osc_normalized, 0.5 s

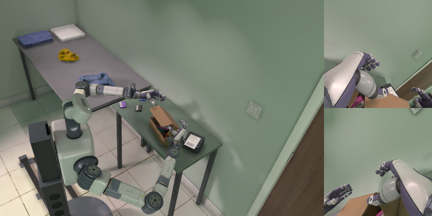R 667 21 1023, 8 100 -6, 94 -5 33, 68, tips 15 5 126, 24 87 126, 6 89 126, -10 40 66, -21 39 60. L 650 247 1047, 43 -88 -19, -90 -41 -13, 67, tips 15 -7 125, 21 -89 126, 4 -89 125, -12 -89 122, -27 -88 109. Base. Camera -37 -1092 2242, 36 68 -64, 91 -40 9

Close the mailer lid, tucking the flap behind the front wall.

[0.150, -0.116, -0.217, -0.450, -0.151, 0.223, -0.14, 0.000, 0.018, 0.004, 0.000, -0.004, -0.001, 0.000, -0.008, 0.000, 0.000, -0.001, -0.006, -0.001, 0.000, -0.004, 0.030, -0.281, -0.033, 0.502, 0.203, -0.029, -0.29, 0.002, -0.005, -0.007, 0.000, -0.021, 0.002, 0.002, 0.025, 0.000, 0.000, 0.000, 0.000, 0.002, 0.016, 0.002, 0.000, 0.000, 0.000]
